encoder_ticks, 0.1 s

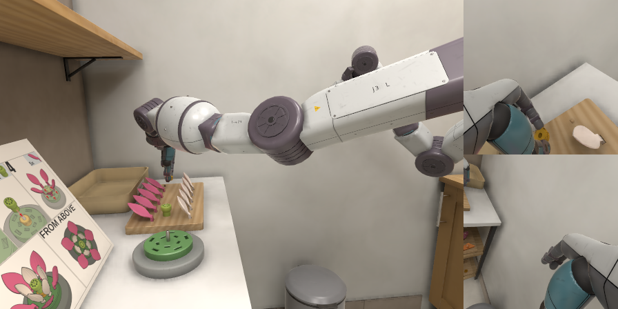R joints 67 19 -24 123 20 -116 34, 685 -113 1021, 0 0 -100, 100 0 0, 119, tips 21 -14 152, 30 130 154, 6 130 155. L joints 90 25 -22 37 57 -69 -46, 1000 387 867, 1 1 -100, -81 59 0, 7, tips 21 -40 153, 23 -81 154, 8 -54 79. Torso joints 438. Base. Camera 110 858 1151, 74 -64 -21, -66 -75 -2
2805,2265,1770,3448,2278,730,2434,119,21,-14,152,30,130,154,6,130,155,3075,2327,1792,2465,2697,1257,1519,7,21,-40,153,23,-81,154,8,-54,79,438,0,0,2048

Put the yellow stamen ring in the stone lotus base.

2805,2265,1770,3448,2278,730,2434,119,21,-14,152,30,130,154,6,130,155,2991,2395,1811,2637,2718,1209,1581,0,23,-55,148,25,-66,150,8,-56,79,438,0,0,2048
